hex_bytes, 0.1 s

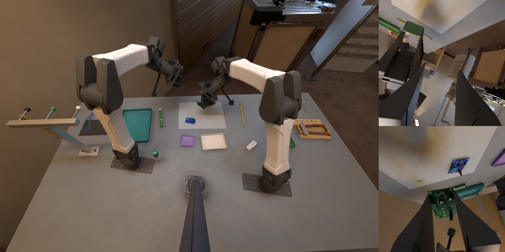R 75 551 484, -70 71 -13, 7 -11 -99, 34. L -40 480 543, 81 58 8, -27 24 93, 48. Camera 631, 0 84 54, 100 0 0

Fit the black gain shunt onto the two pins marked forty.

83D7FB8547DE9026B1AF08448B77577847D97A3000
